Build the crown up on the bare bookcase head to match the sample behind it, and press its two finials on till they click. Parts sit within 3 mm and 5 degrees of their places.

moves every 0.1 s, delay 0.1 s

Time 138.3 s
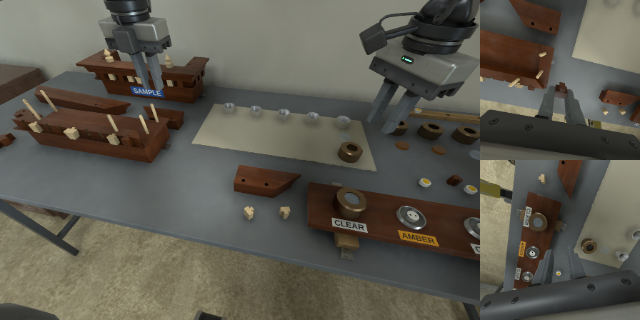C546 R561561328500600500469500595024e605513271 L448560362500600500598500479019e405512305 E512546

R504502500 L495501499
R510505501 L488503497
R519510502501501500500 L479506495
R527514502501502500500 L470508493
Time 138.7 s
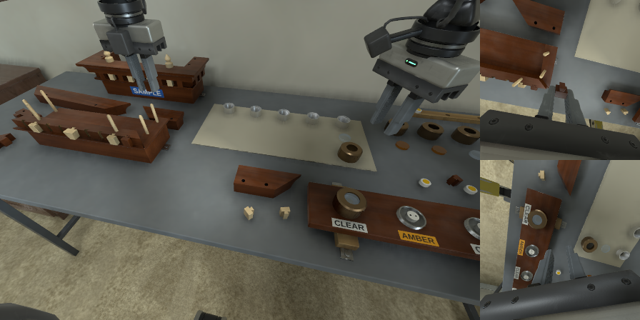C546 R566563328500600501470499595024e607515269 L443561361500600500598500479019e401514303 E512546

R534518502501502500500 L462510491
R539520503502503500500 L457512490
R541522504 L455512490
R542522504501502500500 L455512490
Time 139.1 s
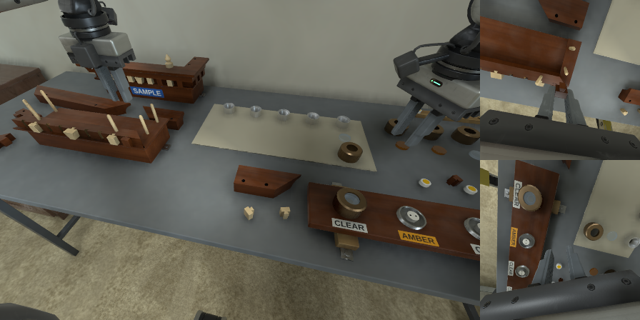C546 R582572329500600503473497596024e613521263 L425566357500600500598500479019e389519295 E512546

R541522503501503500500 L457513491
R541521503502503500500 L462514491
R541521503502502500500 L471515493
R541521503502502501500e506507491 L481517496
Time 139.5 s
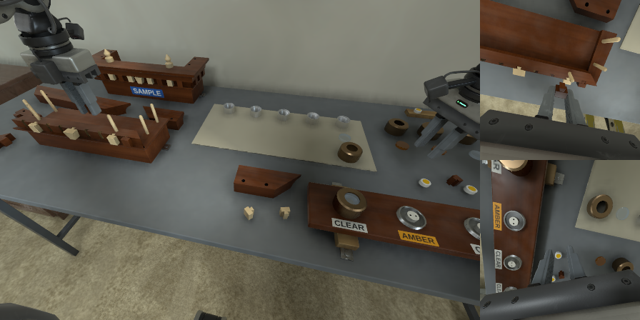C546 R600581331499600504477495597024e617526258 L408572353500600500598500479019e382524286 E512546

R541521504502502500500 L490519498
R542522504501503500500 L496520499
R541522504501503500500 L499518500
R540521503502502500500 L500516500
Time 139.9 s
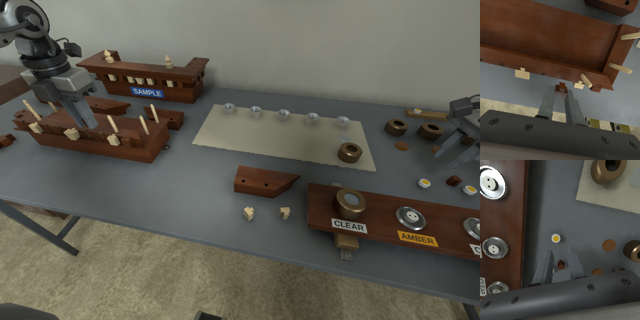C546 R619591332499600506481494598024e618530257 L406581352500600500598500479019e381527285 E512546

R536518503502502500500 L501511500
R530515503 L500507500
R520511502501501500500
R513506501
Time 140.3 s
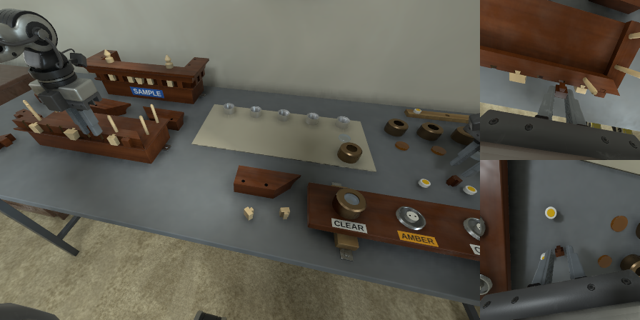C546 R632598333498600508483491598024e617534259 L406585352500600500598500479019e381528285 E512546

R506503500
hold
R500500500
hold
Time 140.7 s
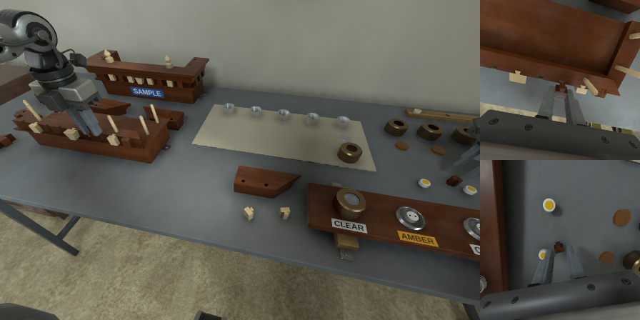C546 R633599333498600509483491598024e617535259 L406584353500600500598500479019e381528285 E512546

L501500500
L501502500501500500500
L501504500
L500505500501500499500
L500505501
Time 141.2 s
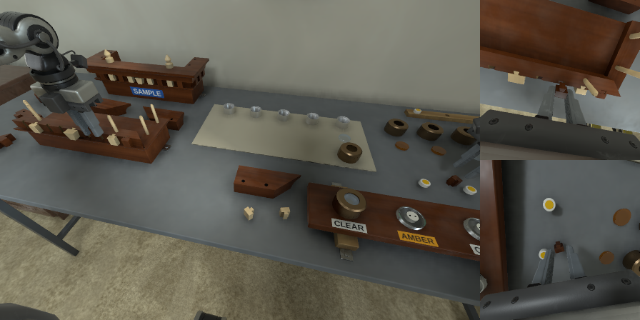C546 R633599333498600509483491598024e617535259 L406586353501600501598500479019e380528285 E512546

L500505500
L500505500
L500505500
L500505500
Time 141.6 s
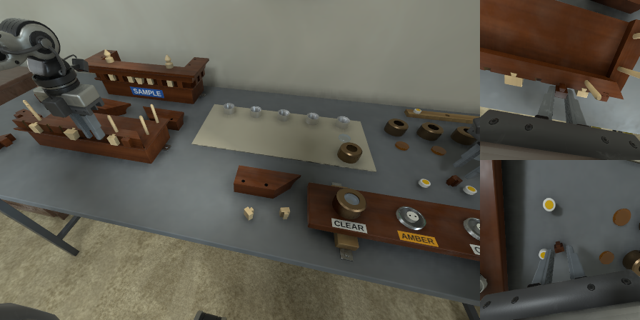C546 R633599333498600509483491598024e617535259 L406588353501600501598499479019e380529285 E512546

L500505500
L500505500
L500505500
L500505500
